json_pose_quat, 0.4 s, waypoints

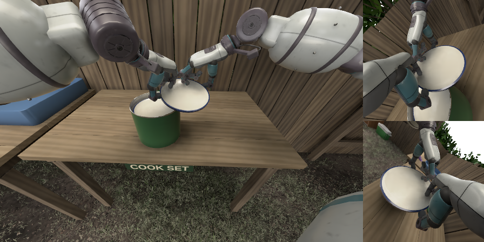R 664 -324 229, 26 7 -96, 46 87 19, 31, tips 23 22 136, 24 94 137, 9 54 93. L 661 -183 233, 28 -6 -96, -46 87 -19, 31, tips 24 -23 135, 24 -94 137, 9 -54 93. Base. Head -28 39. Camera 254 -40 439, 68 -36 -63, -47 -88 0
{"right": {"position": [0.664, -0.324, 0.229], "rotation": [0.119, 0.247, 0.959, 0.069], "gripper": 0.031, "thumb": [0.023, 0.022, 0.136], "index": [0.024, 0.094, 0.137], "middle": [0.009, 0.054, 0.093]}, "left": {"position": [0.661, -0.183, 0.233], "rotation": [0.127, -0.247, 0.958, -0.067], "gripper": 0.031, "thumb": [0.024, -0.023, 0.135], "index": [0.024, -0.094, 0.137], "middle": [0.009, -0.054, 0.093]}, "base": [0.000, 0.000, 0.000], "head": [-0.490, 0.684]}

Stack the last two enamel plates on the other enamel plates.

{"right": {"position": [0.710, -0.258, 0.249], "rotation": [0.107, 0.253, 0.959, 0.069], "gripper": 0.027, "thumb": [0.027, 0.026, 0.134], "index": [0.024, 0.094, 0.138]}, "left": {"position": [0.707, -0.118, 0.253], "rotation": [0.110, -0.252, 0.960, -0.063], "gripper": 0.027, "thumb": [0.026, -0.026, 0.133]}, "head": [-0.488, 0.684]}
